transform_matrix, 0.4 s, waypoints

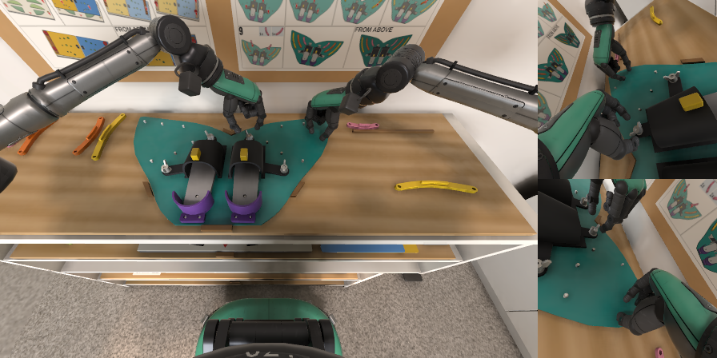R 565 -126 31, 1 0 -100, 72 70 1, 10, tips 15 29 124, 15 64 125, 7 44 74, -10 40 66, -22 39 59. L 550 52 63, 1 0 -100, -26 97 0, 19, tips 15 -23 124, 15 -71 126, 7 -44 74, -10 -40 66, -21 -39 59. Base. Head 0 43. Camera 173 0 384, 57 0 -82, 0 -100 0
right matrix: -0.698 0.716 0.006 0.565 0.716 0.698 0.004 -0.126 -0.001 0.007 -1.000 0.031; gripper: 0.010; thumb: 0.015 0.029 0.124; index: 0.015 0.064 0.125; middle: 0.007 0.044 0.074; ring: -0.010 0.040 0.066; little: -0.022 0.039 0.059
left matrix: -0.966 -0.258 0.011 0.550 -0.258 0.966 0.002 0.052 -0.011 -0.001 -1.000 0.063; gripper: 0.019; thumb: 0.015 -0.023 0.124; index: 0.015 -0.071 0.126; middle: 0.007 -0.044 0.074; ring: -0.010 -0.040 0.066; little: -0.021 -0.039 0.059
base: 0.000 0.000 0.000
head: 0.000 0.748

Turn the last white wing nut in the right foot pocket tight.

right matrix: -0.698 0.717 0.003 0.565 0.717 0.698 0.002 -0.127 -0.001 0.003 -1.000 0.027; gripper: 0.011; thumb: 0.014 0.028 0.124; little: -0.021 0.039 0.059
left matrix: -0.999 0.033 0.004 0.550 0.033 0.999 0.007 0.069 -0.003 0.008 -1.000 0.061; index: 0.015 -0.070 0.126
head: 0.000 0.746
